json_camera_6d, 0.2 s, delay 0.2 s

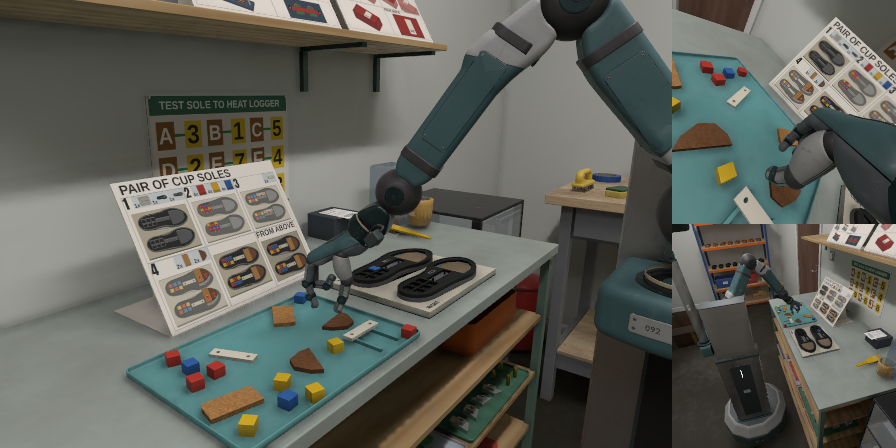R -17 140 879, -5 98 19, -91 -12 39, 17, tips 15 24 125, 15 69 125, 6 43 74. Base. Camera 422, 0 -97 -25
{"arm": {"position": [-0.017, 0.140, 0.879], "rotation": [-0.405, 0.158, -0.900, -0.913, -0.119, 0.390], "gripper": 0.017, "thumb": [0.015, 0.024, 0.125], "index": [0.015, 0.069, 0.125], "middle": [0.006, 0.043, 0.074]}, "base": [0.000, 0.000, 0.000]}

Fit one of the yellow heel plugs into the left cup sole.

{"arm": {"position": [-0.061, 0.170, 0.770], "rotation": [-0.294, 0.104, -0.950, -0.955, -0.081, 0.286], "gripper": 0.017, "thumb": [0.015, 0.024, 0.125], "index": [0.015, 0.070, 0.125], "middle": [0.006, 0.043, 0.074]}, "base": [0.000, 0.000, 0.000]}
